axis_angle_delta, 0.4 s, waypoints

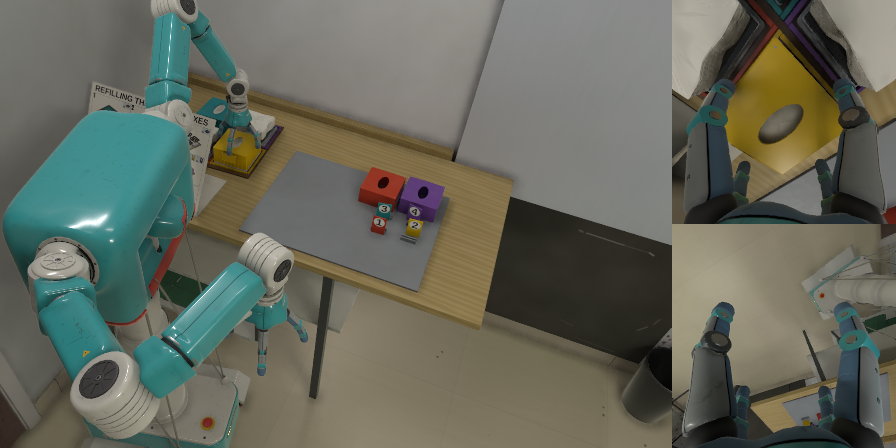R 416 -260 1136, 0 0 -100, -15 99 0, 126, tips 0 -73 124, 73 0 123, 0 73 123, -72 0 123. L 117 612 904, 0 0 -100, 19 98 0, 126, tips 0 72 123, 71 0 123, 0 -71 123, -66 0 123. Base. Camera 553 -836 2023, -4 71 -70, 98 15 9

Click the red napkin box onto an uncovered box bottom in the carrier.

right position: 0.0 0.0 0.0; gripper: 12.6; thumb: 0.0 0.0 0.0; index: 0.0 0.0 0.0; middle: 0.0 -0.1 0.0; ring: 0.0 0.0 0.0
left position: 6.9 -0.1 1.7; rotation: 0.00 0.00 -1.00 21.6; thumb: 0.0 0.0 0.0; index: 0.0 0.0 0.0; middle: 0.0 -0.1 0.0; ring: -0.7 0.0 0.0
base: 0.0 0.0 0.0
